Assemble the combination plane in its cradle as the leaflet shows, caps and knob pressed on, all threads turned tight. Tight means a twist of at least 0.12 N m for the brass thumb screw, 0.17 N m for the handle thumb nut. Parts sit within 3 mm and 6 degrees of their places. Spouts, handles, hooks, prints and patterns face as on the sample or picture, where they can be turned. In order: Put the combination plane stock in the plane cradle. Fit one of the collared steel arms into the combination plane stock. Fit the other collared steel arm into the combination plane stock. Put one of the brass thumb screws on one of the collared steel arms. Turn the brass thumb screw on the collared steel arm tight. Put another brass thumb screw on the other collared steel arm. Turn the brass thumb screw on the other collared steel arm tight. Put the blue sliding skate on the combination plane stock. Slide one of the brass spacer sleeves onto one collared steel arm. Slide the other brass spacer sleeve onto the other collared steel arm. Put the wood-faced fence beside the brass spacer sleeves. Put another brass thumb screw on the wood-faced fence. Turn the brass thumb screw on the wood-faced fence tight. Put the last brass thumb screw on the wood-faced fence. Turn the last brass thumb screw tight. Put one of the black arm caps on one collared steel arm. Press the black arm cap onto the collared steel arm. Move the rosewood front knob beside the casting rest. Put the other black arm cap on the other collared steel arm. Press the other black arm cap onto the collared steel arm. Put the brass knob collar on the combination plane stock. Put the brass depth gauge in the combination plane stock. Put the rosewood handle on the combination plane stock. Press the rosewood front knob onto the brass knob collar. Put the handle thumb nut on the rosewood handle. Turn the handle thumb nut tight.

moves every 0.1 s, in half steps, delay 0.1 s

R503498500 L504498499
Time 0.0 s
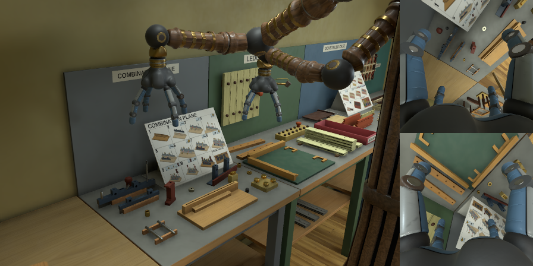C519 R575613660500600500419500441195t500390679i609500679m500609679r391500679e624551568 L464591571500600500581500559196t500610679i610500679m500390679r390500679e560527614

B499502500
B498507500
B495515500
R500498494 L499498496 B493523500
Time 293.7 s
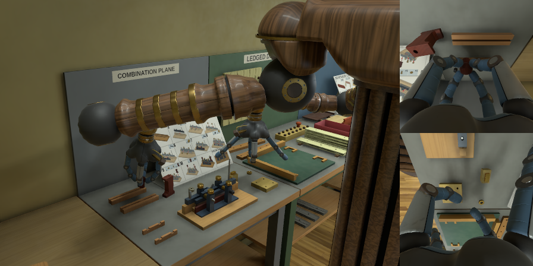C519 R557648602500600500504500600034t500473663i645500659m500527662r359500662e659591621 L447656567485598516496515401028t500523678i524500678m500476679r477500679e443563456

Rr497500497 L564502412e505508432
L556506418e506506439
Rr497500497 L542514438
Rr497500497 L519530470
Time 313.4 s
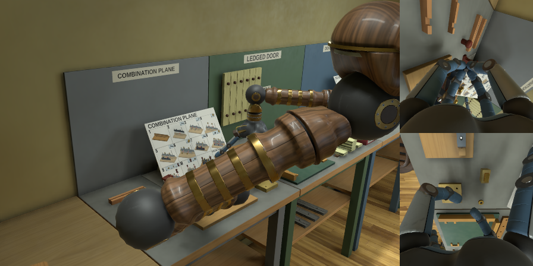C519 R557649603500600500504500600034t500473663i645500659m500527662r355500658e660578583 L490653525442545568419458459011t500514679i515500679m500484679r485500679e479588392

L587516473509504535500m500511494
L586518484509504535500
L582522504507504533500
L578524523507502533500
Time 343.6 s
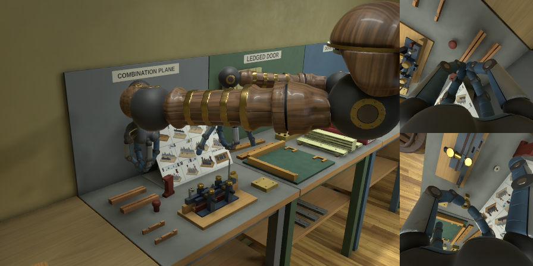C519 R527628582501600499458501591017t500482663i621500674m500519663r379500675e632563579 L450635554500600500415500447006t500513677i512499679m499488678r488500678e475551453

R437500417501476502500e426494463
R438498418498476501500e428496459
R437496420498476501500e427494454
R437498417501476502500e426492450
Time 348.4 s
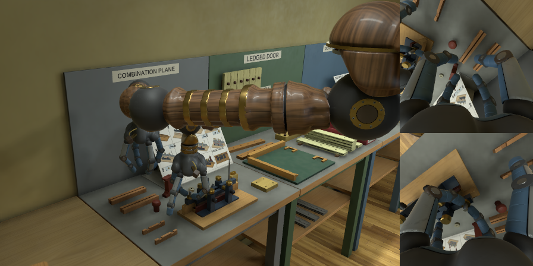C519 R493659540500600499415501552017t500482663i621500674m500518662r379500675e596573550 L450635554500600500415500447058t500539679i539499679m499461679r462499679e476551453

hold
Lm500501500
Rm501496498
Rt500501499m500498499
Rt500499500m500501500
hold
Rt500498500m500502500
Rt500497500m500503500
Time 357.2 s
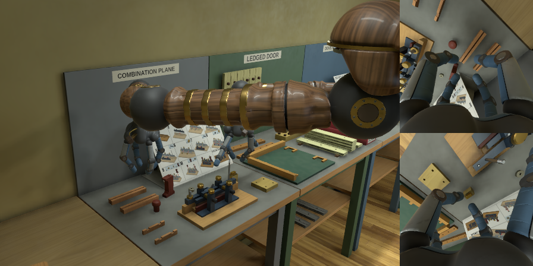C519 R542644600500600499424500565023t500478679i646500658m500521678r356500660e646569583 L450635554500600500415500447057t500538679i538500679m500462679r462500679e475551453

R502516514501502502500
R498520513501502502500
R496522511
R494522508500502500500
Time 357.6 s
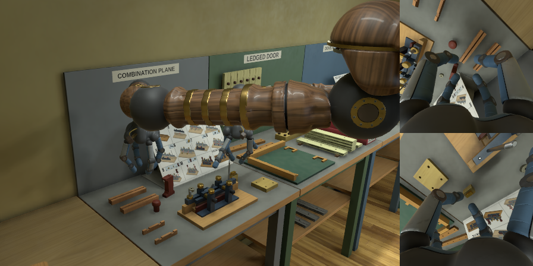C519 R541649603499600500425500566023t500478679i646500658m500521678r357500660e645570582 L450635554500600500415500447057t500538679i538500679m500462679r462500679e475551453

R494524508
R495524507501502502500
R495522507501502502500
R498520507e481502493
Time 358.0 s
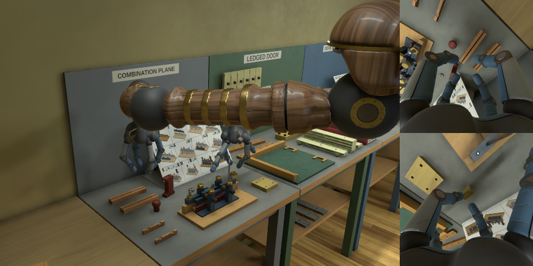C519 R539654605499600500426500567023t500478679i646500658m500521678r357500660e642573580 L450635554500600500415500447057t500538679i538500679m500462679r462500679e475551453

R500518503
R501516502
R502514499
R502512499
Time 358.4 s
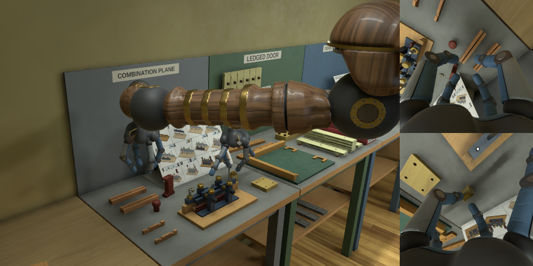C519 R539659606499600500426500568023t500478679i646500658m500521678r357500660e640574579 L450635554500600500415500447057t500538679i538500679m500462679r462500679e475551453

R502512499
R503510497
R503506497
R503504500
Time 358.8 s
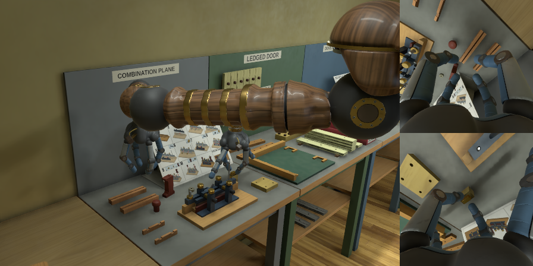C519 R539662606499600500426500568023t500478679i646500658m500521678r357500660e640575579 L450635554500600500415500447057t500538679i538500679m500462679r462500679e475551453

R503504500
R502504499
R503504497
R503502497
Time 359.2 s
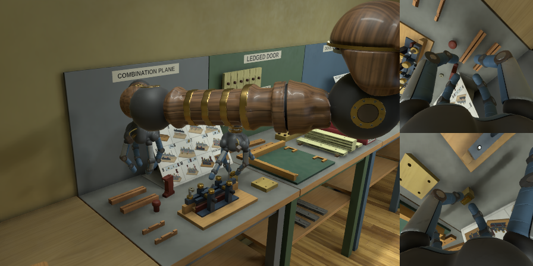C519 R538663606499600500426499568023t500478679i646500658m500521678r357500660e639576578 L450635554500600500415500447057t500538679i538500679m500462679r462500679e475551453

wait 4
R502500499t500505500m500496500r497500497
R500502500
Rt500505500m500496500
Rt500505500m500495500r497500497
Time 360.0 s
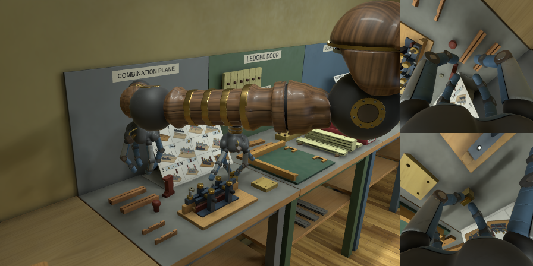C519 R538664606499600500426499568018t500482679i646500658m500519679r357500660e639576578 L450635554500600500415500447057t500538679i538500679m500462679r462500679e475551453

Rt500505500
Rt500505500m500495500
Rt500501499m500499499
Rt500505497i498500501m500493496r497500498
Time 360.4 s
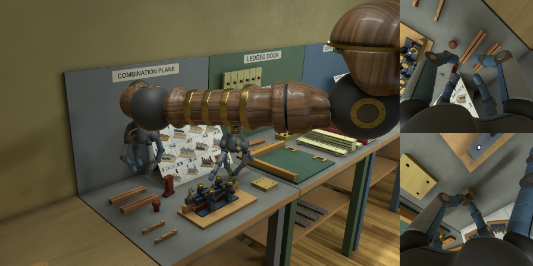C519 R538664606499600500426499568009t500486680i646500658m500515679r358500661e639576578 L450635554500600500415500447057t500538679i538500679m500462679r462500679e475551453

R502490499t500510494i493500506m500486492r501500501
R503478497t500513492i492500506m500482489r506500505
R504464499t500512493i492500506r508500506
R502454499i492500506r509500507e495476507
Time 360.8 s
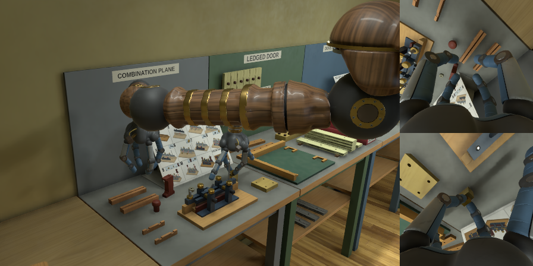C519 R538662606499600500426499568007t500487679i640500662m500514678r359500662e639576578 L450635554500600500415500447057t500538679i538500679m500462679r462500679e475551453

R502436499i492500505r507500505e495468510
R503420497i492500505r508500505e496464511
R499406493i492500505e493458511
R493402482i492500505r506500504e487454509
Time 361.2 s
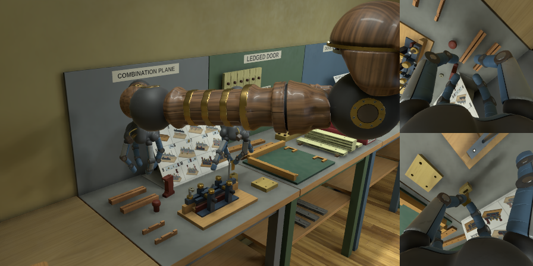C519 R538648606499600500426499568006t500488678i630500669m500514678r369500670e641569581 L450635554500600500415500447057t500538679i538500679m500462679r462500679e475551453

R475420458499502498500i492500505r506500504
R459446433i491500504
R449474415i492500504r502500501
R445490408e440498475
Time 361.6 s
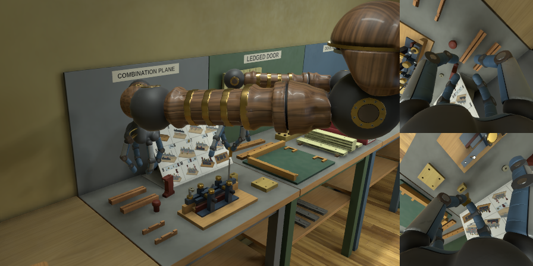C519 R533632597499600500427500568006t500488678i621500675m500514678r376500674e637562582 L450635554500600500415500447057t500538679i538500679m500462679r462500679e475551453

R444498406e437498472
R444498409r501500500e434498469
R445500408
R448502411
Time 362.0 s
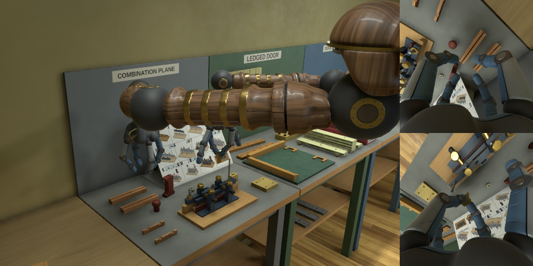C519 R520631577500600500427500568006t500488678i616500677m500514678r377500674e625561577 L450635554500600500415500447057t500538679i538500679m500462679r462500679e475551453

R454516421500500500500r503500501
R464532436
R482552463r504500502e472522474
R498564488r504500502e489526483
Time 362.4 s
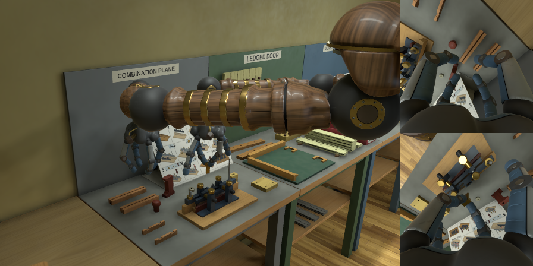C519 R509634560501600500427500569006t500488678i615500677m500514678r380500675e613564569 L450635554500600500415500447057t500538679i538500679m500462679r462500679e475551453

R504548502
R503526500
R504508499
R503500497
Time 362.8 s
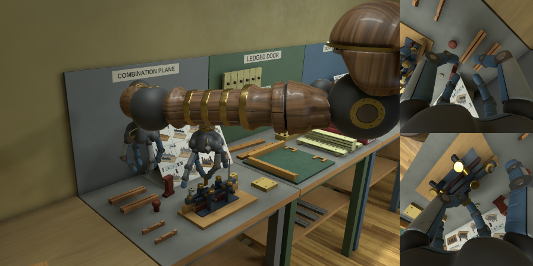C519 R508645559500600500427500568006t500488678i615500677m500514678r384500677e612568567 L450635554500600500415500447057t500538679i538500679m500462679r462500679e476551453

hold
hold
hold
hold
hold
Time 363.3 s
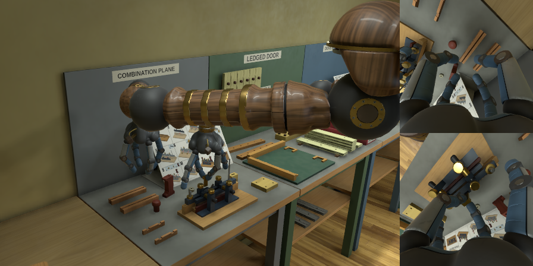C519 R508646558500600500427500568006t500488678i615500677m500514678r384500677e612569567 L450635554500600500415500447057t500538679i538500679m500462679r462500679e475551453

R504500499500502500500
R503506497502506499500
R503508497502506499500
R503510497
R504508499501502502500
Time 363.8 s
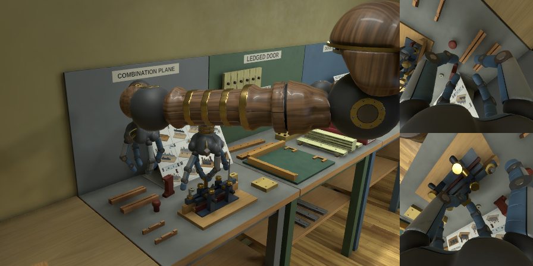C519 R508647558501600500429500571006t500488678i615500677m500514678r384500677e612569566 L450635554500600500415500447057t500538679i538500679m500462679r462500679e475551453

R504506499
R503504500
R503504500
hold
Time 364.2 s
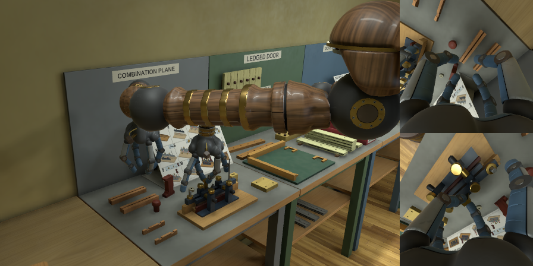C519 R508649558500600501430499571006t500488678i615500677m500514678r384500677e612570566 L450635554500600500415500447057t500538679i538500679m500462679r462500679e475551453

hold
hold
R504506499
R504516499
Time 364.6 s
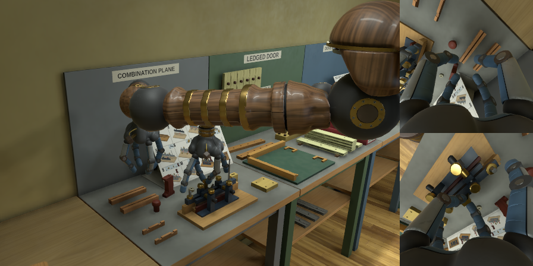C519 R508650558500600501430499571006t500488678i615500677m500514678r384500677e612571566 L450635554500600500415500447057t500538679i538500679m500462679r462500679e475551453

R503522497
R502524499
R503518500
R503510500
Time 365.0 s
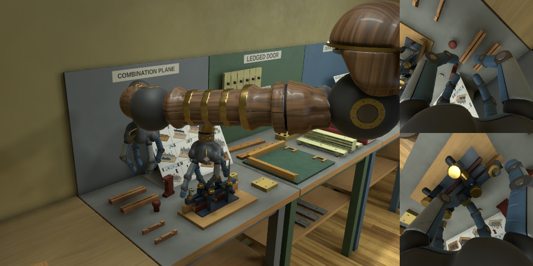C519 R508655558501600501430500571006t500488678i615500677m500514678r384500677e612573564 L450635554500600500415500447057t500538679i538500679m500462679r462500679e475551453

hold
hold
hold
R504502499t500506497m500491495
R504502499500500500500t500499500m500499500
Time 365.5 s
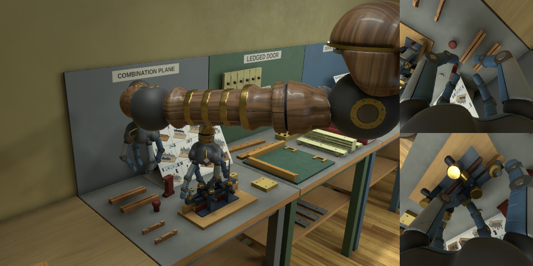C519 R508656558500600501430500571006t500488678i615500677m500514678r384500677e612574564 L450635554500600500415500447057t500538679i538500679m500462679r462500679e476551453

Rm500501500
Rt500498500m500501499
Rt500497500m500501499
Rt500496500m500502499
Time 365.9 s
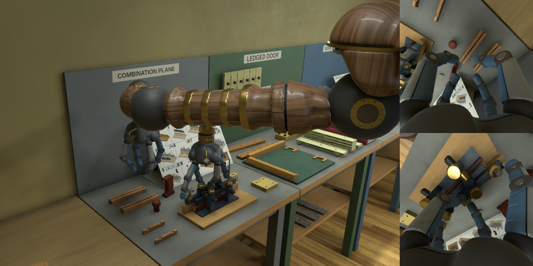C519 R508656558500600501430500571009t500487678i615500677m500516679r384500677e612574564 L450635554500600500415500447057t500538679i538500679m500462679r462500679e476551453

Rt500490501i513500494m500506500r488500493
Rt500489502i519500489r483500491
Rt500489503i523500486m500503501r477500485
Rt500492503i517500487r483500488
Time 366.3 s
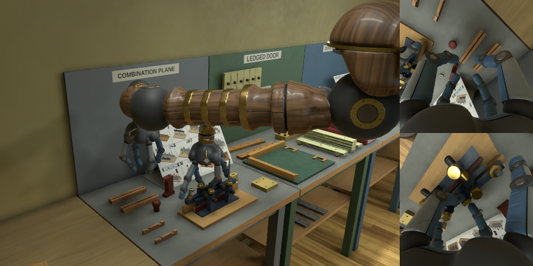C519 R508656558501600501430500571017t500483677i622500674m500520678r378500674e612574564 L450635554500600500415500447057t500538679i538500679m500462679r462500679e476551453

Ri511500491r488500490
Rt500501500i505500496r493500494
Rt500503500i508500493
Rt500504499r498500498
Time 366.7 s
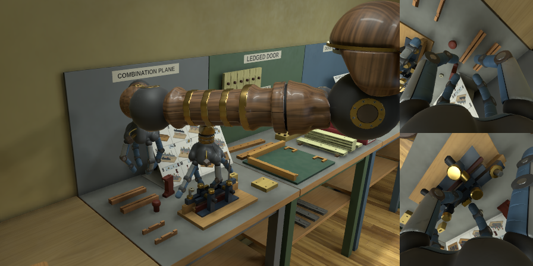C519 R508656558501600501430500571028t500474680i640500663m500521679r357500659e612574564 L450635554500600500415500447057t500538679i538500679m500462679r462500679e475551453

Ri504500496r498500499
R503490500t500503499 L510502505500498500500
R503476500i501500499e494484502 L519508516500492500500
R506460498500498500500t500501500i504500496e495476507 L536520533500482500500
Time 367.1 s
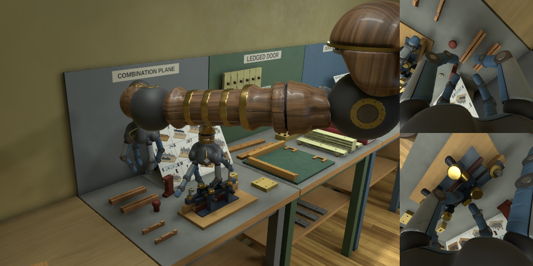C519 R508656558501600501430500571024t500477679i645500659m500521679r353500657e612574564 L450635554500600500416500446057t500538679i538500679m500462679r462500679e476551454

R510448494500496500500e499476508 L554530551501472502500
R529450491500492500500t500499500i504500497 L566538562500468503500
R556466492500486500500 L569540565498466501500
R581482499499482498500i502500498 L559534554500470500500
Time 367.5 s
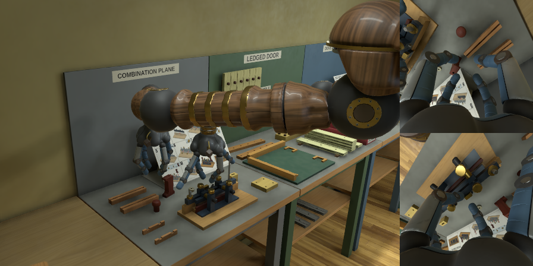C519 R511646557500600501427499569023t500479679i644500659m500521679r354500657e615569568 L460642565500600500428500431057t500538679i538500679m500462679r462500679e481555464

R598492504499480498500e579510540 L542522537501480502500
R603498504497480500500e587508541 L524512519501488502500
R606498504499480498500 L511502507
R606500510499480498500 L503496500503500500500
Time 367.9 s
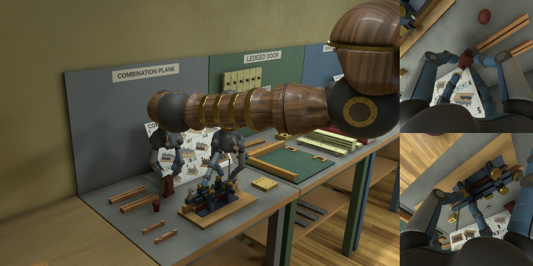C519 R527644557500600501419499559024t500478679i647500657m500521679r354500657e633571578 L470648574500600499440499420057t500538679i538500679m500462679r462500679e488559473

R605500516497478497500e593506526
R604500524497478497500e590498523
R602500531499480498500e592496519
R599502536499480498500e593498513
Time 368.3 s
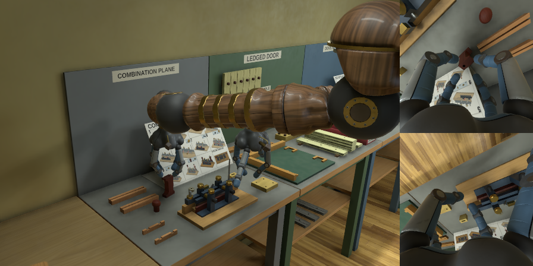C519 R553643561499600501410499543024t500478679i647500657m500521679r354500657e655572584 L470648575500600500441500420057t500538679i538500679m500462679r462500679e488559472

R596500545499480498500e592494509
R590504547497478497500e586492506
R581510549500478497500e575492502
R556518541500482497500e551496498
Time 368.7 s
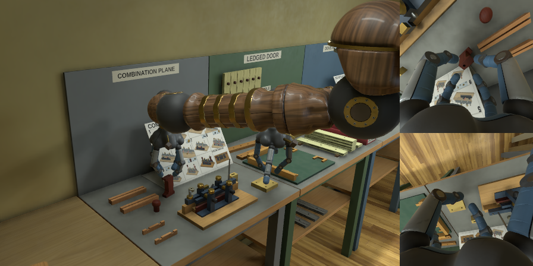C519 R574644570499600500404499528024t500478679i647500657m500521679r354500657e677571586 L470648575500600500441500420057t500538679i538500679m500462679r462500679e488559472

R526522528499488498500
R505520512 L500500497
R500508503502498499500
R499500498
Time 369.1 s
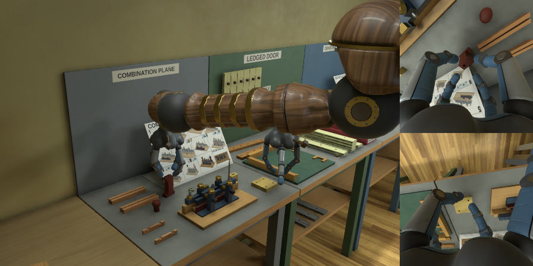C519 R581649577500600499402500518024t500478679i647500657m500521679r354500657e685571586 L470648575500600500441500420057t500538679i538500679m500462679r462500679e488559473

hold
hold
hold
hold
R497498497 L502498496
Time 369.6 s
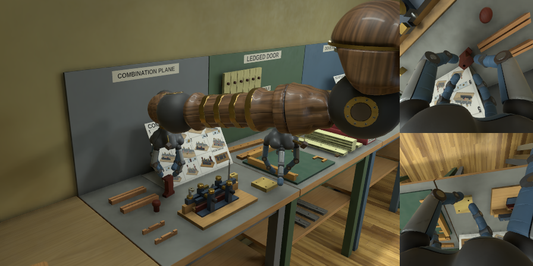C519 R581649577500600500402500518024t500478679i647500657m500521679r354500657e685571586 L470648575500600500441500420057t500538679i538500679m500462679r462500679e488559472

L500496494
hold
L500498497
hold
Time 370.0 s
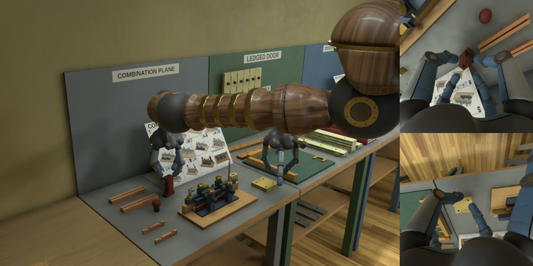C519 R581649577500600500402500518024t500478679i647500657m500521679r354500657e684571586 L470648574500600500441500420057t500538679i538500679m500462679r462500679e488559472

L502500499
L500510497
L500524497e514510517
L502536496
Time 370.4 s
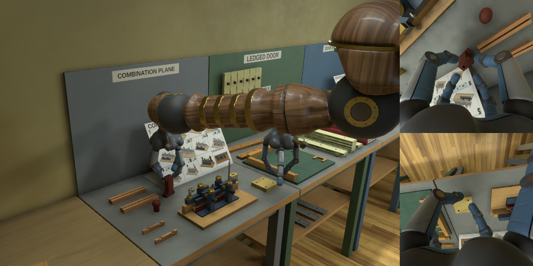C519 R581649577500600500402500518024t500478679i647500657m500521679r354500657e685571586 L470649575500600500441500420057t500538679i538500679m500462679r462500679e488560472

L503540497500500500500
L502536496
L500526497
L500512497
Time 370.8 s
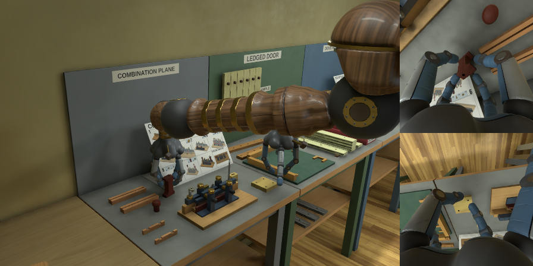C519 R581649577500600500402500518024t500478679i647500657m500521679r354500657e685571586 L470659574500600500441500420057t500538679i538500679m500462679r462500679e490564474

hold
hold
hold
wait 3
Rt500497500m500503500 L505500503t500495500i494500500m500505500r505500500
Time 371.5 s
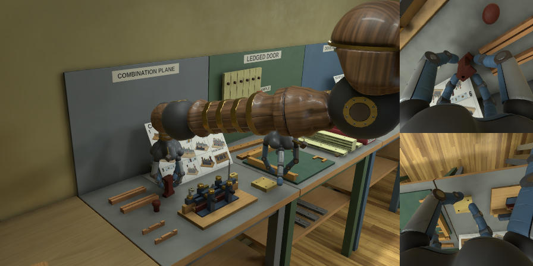C519 R581649577500600500402500518024t500478679i647500657m500521679r354500657e685571586 L470660574500600500441500420057t500538679i538500679m500462679r462500679e491565474

L509502508
Rt500498500m500503500 L508500506t500495500i494500500m500506500r505500500
L504498502t500495500i494500500m500506500r505500500
Lt500495500i494500500m500506500r505500500
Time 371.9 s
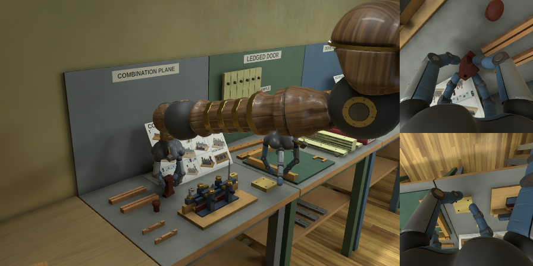C519 R581649577500600500402500518029t500475679i647500657m500524679r354500657e685571586 L471660576500600500441500420047t500533679i533500679m500467679r466500679e492565476

Lt500495500i494500500m500506500r505500500
Lt500495500i494500500m500506500r505500500
Lt500495500i494500500m500506500r505500500
Lt500499500i494500499m500502499r505500500
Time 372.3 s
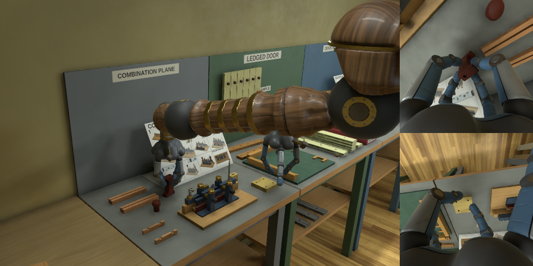C519 R581649577500600500402500518030t500475679i647500657m500525679r354500657e685571586 L471660576500600500441500420035t500527679i526500679m500473679r472500679e492565476

Lt500501500i493500499r506500500
Li494500500m500500499r506500500
Li495500500r506500500
Li494500500r506500500
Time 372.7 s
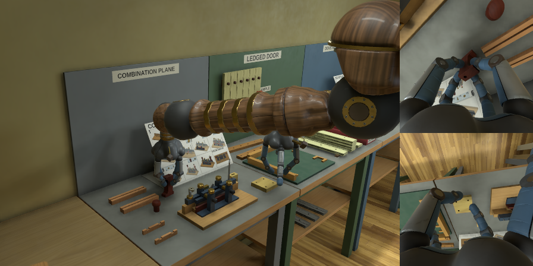C519 R581649577500600500402500518030t500475679i647500657m500525679r354500657e685571586 L471660576500600500441500420032t500527679i519500679m500475679r478500679e492565476

L502496496500498500500t500496498i494500497m500504498r505500497
L502488496500496500500t500490495i486500491m500513493r514500491
L503478495500494500500t500485492i478500485m500521489r522500486
L506470492500484500500t500487493i476500484m500522488r524500485
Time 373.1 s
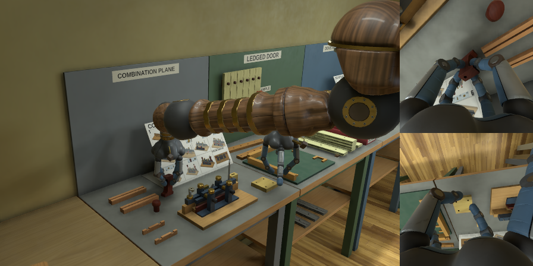C519 R581649577500600500402500518030t500475679i647500657m500525679r354500657e685571586 L471659576500600500442500419028t500524678i517500679m500477678r480500679e492565476

L511468488500474500500t500488494m500521489e492484496
L513464484500468500500i477499486m500520489
L513460484500466500500
L515460484500464500500
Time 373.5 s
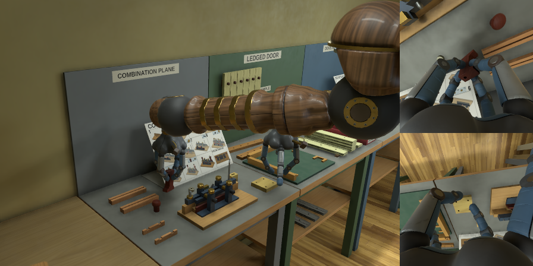C519 R581649577500600500402500518030t500475679i647500657m500525679r354500657e685571586 L473653574500600500457500410025t500523677i516500678m500478677r481500678e488561472

L514458483499462498500
L514458483499464498500
L513460484500464500500e492484494
L515462484500464500500e492482494
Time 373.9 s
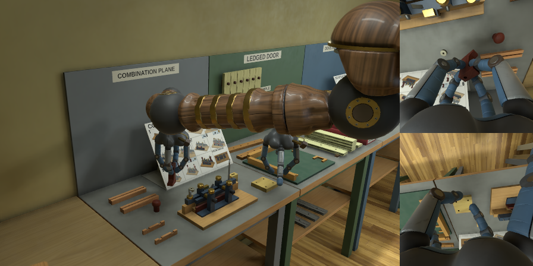C519 R581649577500600500402500518030t500475679i647500657m500525679r354500657e685571586 L476644571499600500484500401025t500523677i516500678m500478677r481500678e484558467

L515460484500464497500e493486495
L513460484500462497500e494488492
L513460484500462500500e495486497
L514460483500464500500e495488497
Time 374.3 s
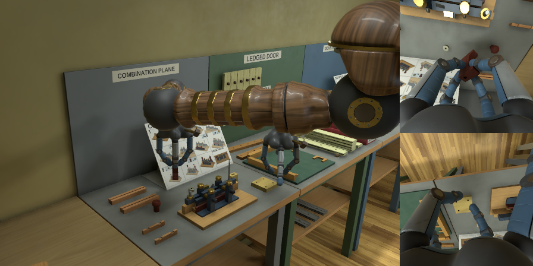C519 R581649577500600500402500518030t500475679i647500657m500525679r354500657e685571586 L479636568500600500513500401025t500523677i516500678m500478677r481500678e481554463

L515458484499464498500i477498486r523498486e496486495
L515460484499464498500e496484495
L514460486500464500500
L513460484500464500500
